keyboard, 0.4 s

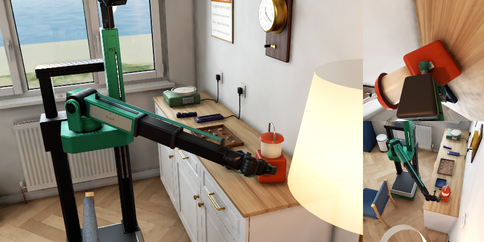R 382 807 1444, 72 42 55, -33 91 -25, 40. Camera 893, -2 36 93, 100 5 0

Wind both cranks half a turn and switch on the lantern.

> a3 r5 s15
